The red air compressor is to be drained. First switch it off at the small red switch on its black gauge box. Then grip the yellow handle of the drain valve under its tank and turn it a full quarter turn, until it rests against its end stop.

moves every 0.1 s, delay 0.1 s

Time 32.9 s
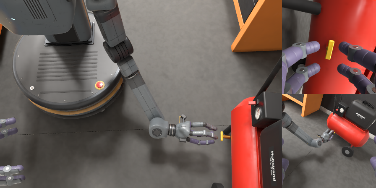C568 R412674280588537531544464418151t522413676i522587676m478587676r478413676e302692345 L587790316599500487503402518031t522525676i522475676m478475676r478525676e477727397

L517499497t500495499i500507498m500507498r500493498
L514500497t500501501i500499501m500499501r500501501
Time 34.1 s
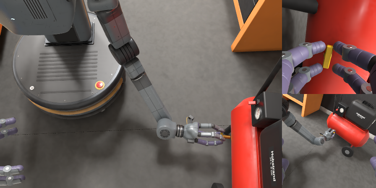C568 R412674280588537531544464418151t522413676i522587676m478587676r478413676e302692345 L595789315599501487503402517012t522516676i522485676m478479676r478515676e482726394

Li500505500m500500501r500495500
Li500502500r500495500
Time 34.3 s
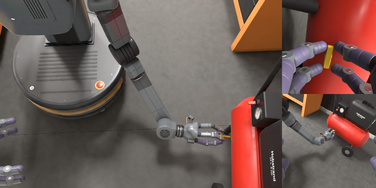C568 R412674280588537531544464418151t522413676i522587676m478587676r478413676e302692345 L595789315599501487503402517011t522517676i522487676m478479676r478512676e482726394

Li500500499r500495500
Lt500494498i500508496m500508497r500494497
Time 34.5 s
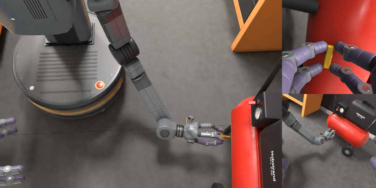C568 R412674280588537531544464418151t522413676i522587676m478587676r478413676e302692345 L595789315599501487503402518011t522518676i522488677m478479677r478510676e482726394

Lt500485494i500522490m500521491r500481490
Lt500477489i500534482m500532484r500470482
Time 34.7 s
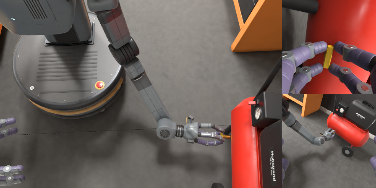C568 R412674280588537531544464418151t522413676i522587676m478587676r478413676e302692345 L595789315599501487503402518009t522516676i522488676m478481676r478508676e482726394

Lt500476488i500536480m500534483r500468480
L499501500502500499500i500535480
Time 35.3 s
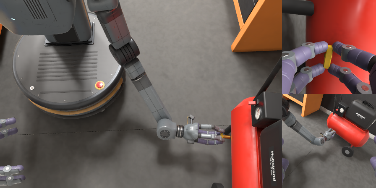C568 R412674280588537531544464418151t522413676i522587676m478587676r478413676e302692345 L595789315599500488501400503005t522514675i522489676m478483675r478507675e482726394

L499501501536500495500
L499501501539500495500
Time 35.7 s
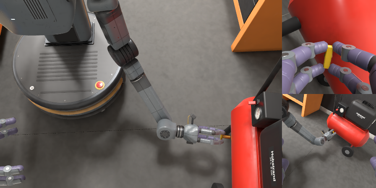C568 R412674280588537531544465418151t522413676i522587676m478587676r478413676e302692345 L595789315599501488495413452005t522514675i522489676m478483675r478507675e481726393

L499500501541501494500
L499499501541500495500
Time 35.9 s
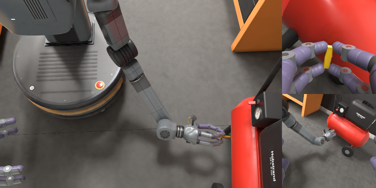C568 R412674280588537531544465418151t522413676i522587676m478587676r478413676e302692345 L595790315599500488492431428005t522514675i522489676m478483675r478507675e480727392

L499499501538500495500
L499499501534500495500
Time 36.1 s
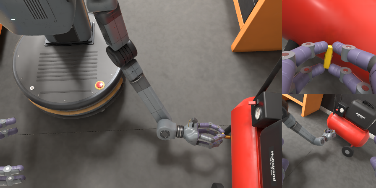C568 R412674280588537531544465418151t522413676i522587676m478587676r478413676e302692345 L595790315599501488490455411005t522514675i522489676m478483675r478507675e480727392

L499498501529500496500
L499498501524500496500
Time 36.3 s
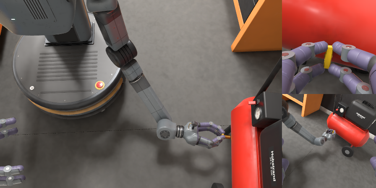C568 R412674280588537531544465418151t522413676i522587676m478587676r478413676e302692345 L595790315599501488488478403005t522514675i522489676m478484675r478508675e480727392

L499498501518501497500
L499498500512500498500i500536479m500529485
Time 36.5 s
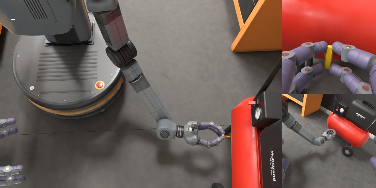C568 R412674280588537531544465418151t522413676i522587676m478587676r478413676e302692345 L595790315599500488488493401005t522513675i522488676m478485675r478510676e479727392

L499498500507500499500
L500498500504500499500t500480489i500537478m500525486
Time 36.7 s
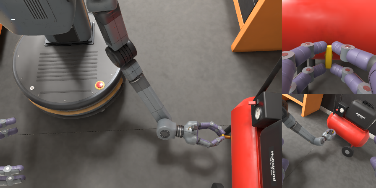C568 R412674280588537531544465418151t522413676i522587676m478587676r478413676e302692345 L595790315599501488488499401005t523512675i522487676m478487674r478511676e479727392

hold
hold
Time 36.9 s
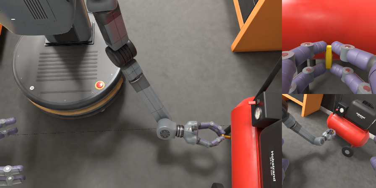C568 R412674280588537531544465418151t522413676i522587676m478587676r478413676e302692345 L595790315599501487487500401005t523512675i522487676m478487674r478511676e479727392

Lt499490495i500521491m500513494r500481491
Lt499500500i500501500m500501500r500499500
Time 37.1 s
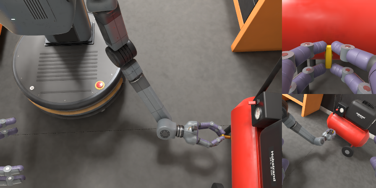C568 R412674280588537531544465418151t522413676i522587676m478587676r478413676e302692345 L595790315599501488488500401005t523512675i522487676m478487674r478511676e479727392

Lt500502500i500499500m500499500r500501500
L500498499t500502500i500498500m500497500r500502500
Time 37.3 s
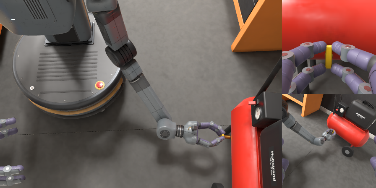C568 R412674280588537531544465418151t522413676i522587676m478587676r478413676e302692345 L595790315599501488488500401008t522513675i522486677m478486675r478513676e479727392

Lt500503500i500497500m500497500r500503500
Lt500503500
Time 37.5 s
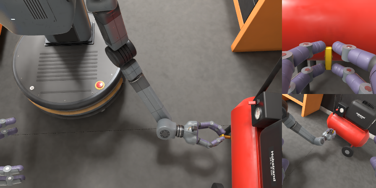C568 R412674280588537531544464418151t522413676i522587676m478587676r478413676e302692345 L595789315599500488488501401011t522514675i522484677m478484675r478514677e479727392

Lt500501500i500499500m500498500
Li500497499m500501500r500504499
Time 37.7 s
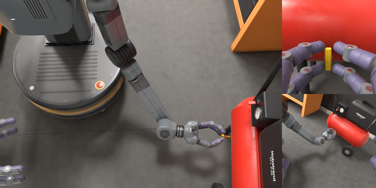C568 R412674280588537531544464418151t522413676i522587676m478587676r478413676e302692345 L595789315599500488488502401015t522517675i522483677m478483675r478516677e479727392

Lt500501500i500498499m500500501
Lt500502501m500499501e503500504
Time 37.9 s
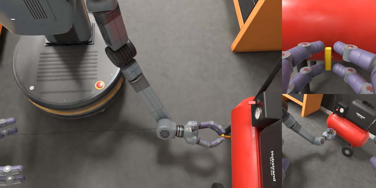C568 R412674280588537531544464418151t522413676i522587676m478587676r478413676e302692345 L595789315599500488488502401015t522516675i522482676m478483675r478517676e479727392

Lr500501500e509499507
Lt500502501e511499509
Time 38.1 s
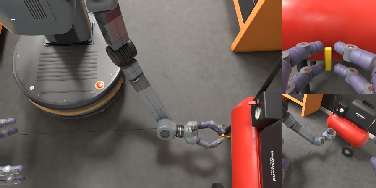C568 R412674280588537531544464418151t522413676i522587676m478587676r478413676e302692345 L595789315599500488488502401017t522518675i522481676m478482676r478519676e480727392

L500501500m500499500e512499508
Le512498508
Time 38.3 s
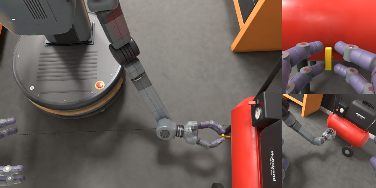C568 R412674280588537531544464418151t522413676i522587676m478587676r478413676e302692345 L595789315599500488488502401018t522519676i522481676m478482676r478519676e482726394

Le512498507
Le512498507
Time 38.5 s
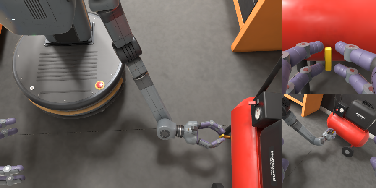C568 R412674280588537531544464418151t522413676i522587676m478587676r478413676e302692345 L595789315599500488488502401019t522519676i522481676m478481676r478519676e485726395

Le513497506
Le513496506
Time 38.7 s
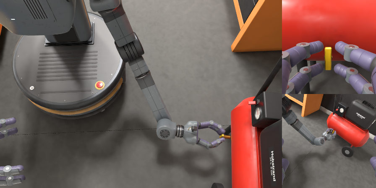C568 R412674280588537531544464418151t522413676i522587676m478587676r478413676e302692345 L595789315599500488488502401019t522519676i522481676m478481676r478519676e488725396

Le513496505
Le513496505
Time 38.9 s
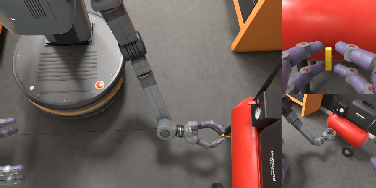C568 R412674280588537531544464418151t522413676i522587676m478587676r478413676e302692345 L595789315599500488488502401019t522519676i522481676m478481676r478519676e491724397

Le514496505
Le514495504
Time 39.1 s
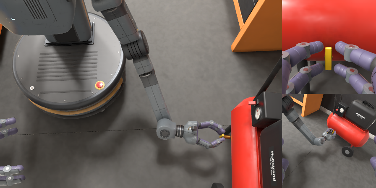C568 R412674280588537531544464418151t522413676i522587676m478587676r478413676e302692345 L595789315599500488488502401019t522519676i522481676m478481676r478519676e494724398

Le514495503
Le514494503
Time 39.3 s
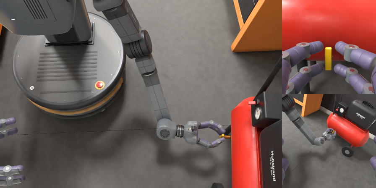C568 R412674280588537531544464418151t522413676i522587676m478587676r478413676e302692345 L595789315599500487487502401019t522519676i522481676m478481676r478519676e497723398

Le514494502
Le514494501
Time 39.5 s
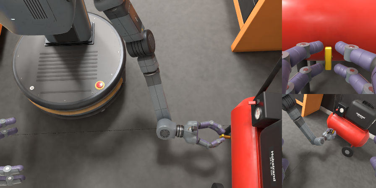C568 R412674280588537531544464418151t522413676i522587676m478587676r478413676e302692345 L595789315599500487487502401019t522519676i522481676m478481676r478519676e500721399

Le514493501
Le515493501
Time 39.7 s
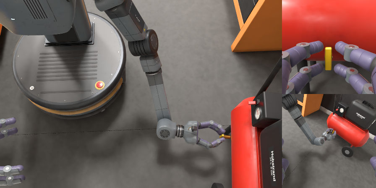C568 R412674280588537531544464418151t522413676i522587676m478587676r478413676e302692345 L595789315599500488488502401019t522519676i522481676m478481676r478519676e503720398

Le515492500
Le514492499
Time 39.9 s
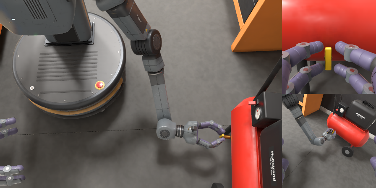C568 R412674280588537531544464418151t522413676i522587676m478587676r478413676e302692345 L595789315599500487487502401019t522519676i522481676m478481676r478519676e506718398

Le514492498
Le514492498
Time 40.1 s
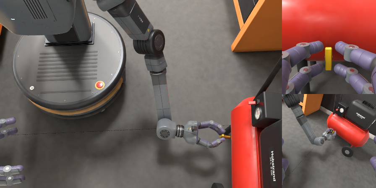C568 R412674280588537531544464418151t522413676i522587676m478587676r478413676e302692345 L595789315599500487487502401019t522519676i522481676m478481676r478519676e509717398

L500501499e514491497
Le513491496
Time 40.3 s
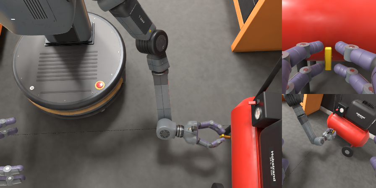C568 R412674280588537531544464418151t522413676i522587676m478587676r478413676e302692345 L595789315599500487487502401019t522519676i522481676m478481676r478519676e512715397

Le513491496
L499501500t500503500i500498500m500497500r500502500e513491496
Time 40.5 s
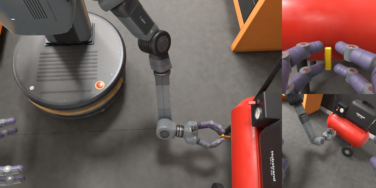C568 R412674280588537531544464418151t522413676i522587676m478587676r478413676e302692345 L595789315599500487487502401019t522519676i522481676m478481676r478519676e514713395

L492500502t500511500i500489500m500489500r500511500e510493501
L482499502t500512500i500487500m500487500r500513500e508495506
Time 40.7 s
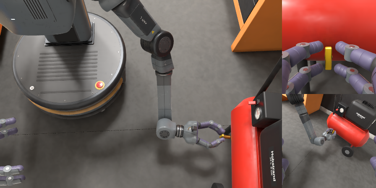C568 R412674280588537531544464418151t522413676i522587676m478587676r478413676e302692345 L594789315599500487487502401022t522521676i522480676m478480676r478520676e517712394

L477496503501500505500t500509500i500490500e514491515
L476491502501499511500e522484524
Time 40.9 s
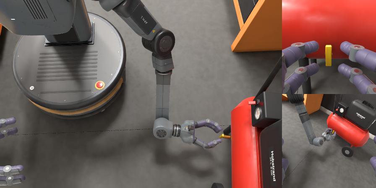C568 R412674280588537531544464418151t522413676i522587676m478587676r478413676e302692345 L590789316599501487487502401040t522530676i522471676m478471676r478529676e518711395

L477485503501499515500
L475482502502499517500
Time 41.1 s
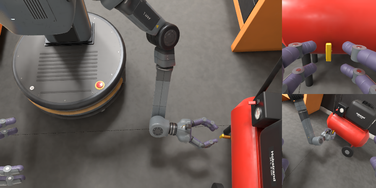C568 R412674280588537531544464418151t522413676i522587676m478587676r478413676e302692345 L584786316599511488488501401044t522532676i522469676m478468676r478532676e522708400

L474480502502499517500
L475480502502500517500
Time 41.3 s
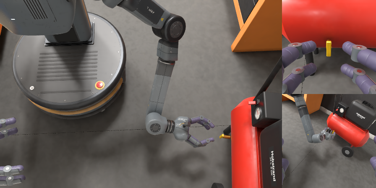C568 R412674280588537531544464418151t522413676i522587676m478587676r478413676e302692345 L578782317596525488488501401044t522532676i522468676m478468676r478532676e528703406

L478484502502500515500
L483487501502499511500
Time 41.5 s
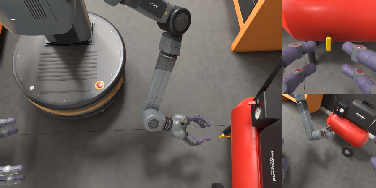C568 R412674280588537531544464418151t522413676i522587676m478587676r478413676e302692345 L573779318592537488487501401044t522532676i522468676m478468676r478532676e533697411

L490493500501499507500
hold
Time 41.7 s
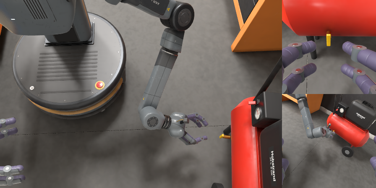C568 R412674280588537531544464418151t522413676i522587676m478587676r478413676e302692345 L569776318589544489487502401044t522532676i522468676m478468676r478532676e535694413

hold
hold
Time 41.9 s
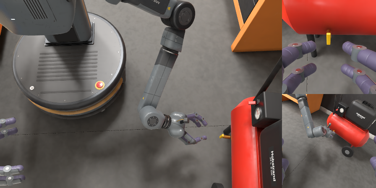C568 R412674280588537531544464418151t522413676i522587676m478587676r478413676e302692345 L569776318589545490488501401044t522532676i522468676m478468676r478532676e536693413

hold
hold
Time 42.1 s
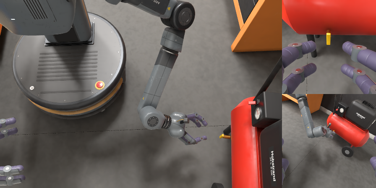C568 R412674280588537531544464418151t522413676i522587676m478587676r478413676e302692345 L569776318589545490488501401044t522532676i522468676m478468676r478532676e536693413

hold
hold
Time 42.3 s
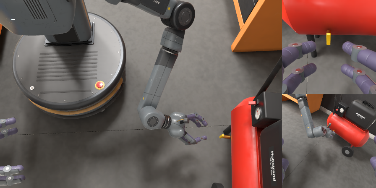C568 R412674280588537531544464418151t522413676i522587676m478587676r478413676e302692345 L569776318589545490488501401044t522532676i522468676m478468676r478532676e536693413

hold
hold
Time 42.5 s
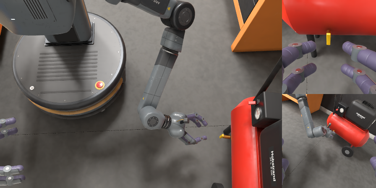C568 R412674280588537531544464418151t522413676i522587676m478587676r478413676e302692345 L569776318589545490488501401044t522532676i522468676m478468676r478532676e536693413

hold
hold
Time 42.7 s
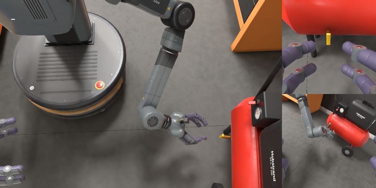C568 R412674280588537531544464418151t522413676i522587676m478587676r478413676e302692345 L569776318589545490488501401044t522532676i522468676m478468676r478532676e536693413

hold
hold
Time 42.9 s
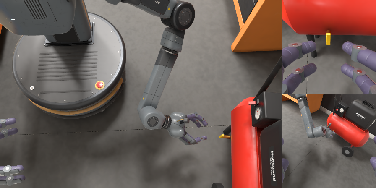C568 R412674280588537531544464418151t522413676i522587676m478587676r478413676e302692345 L569776318589545490488501401044t522532676i522468676m478468676r478532676e536693413

hold
hold
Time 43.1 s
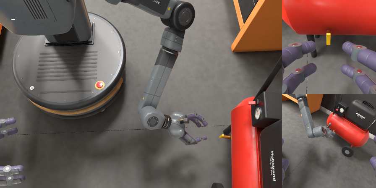C568 R412674280588537531544464418151t522413676i522587676m478587676r478413676e302692345 L569776318589545490488501401044t522532676i522468676m478468676r478532676e536693413

hold
hold
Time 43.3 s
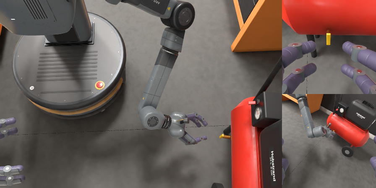C568 R412674280588537531544464418151t522413676i522587676m478587676r478413676e302692345 L569776318589545490488501401044t522532676i522468676m478468676r478532676e536693413

done
